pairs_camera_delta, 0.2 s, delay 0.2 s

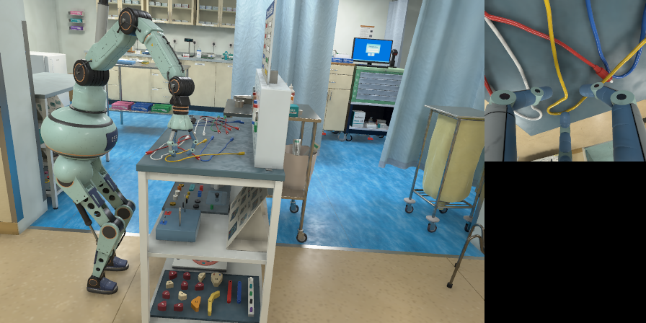R -244 -36 1421, -7 97 23, 57 23 -79, 51, tips 0 -30 140, 29 17 143, -32 18 145. Base. Camera 1336, 7 -94 -33

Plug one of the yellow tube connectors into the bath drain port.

position x=+3 y=-45 z=-11 grip=+9 thumb thumb_x=+0 thumb_y=-8 thumb_z=+5 index index_x=+4 index_y=+3 index_z=+2 middle middle_x=-2 middle_y=+1 middle_z=+1 | base forward=+0 left=+0 turn_left=+0.0
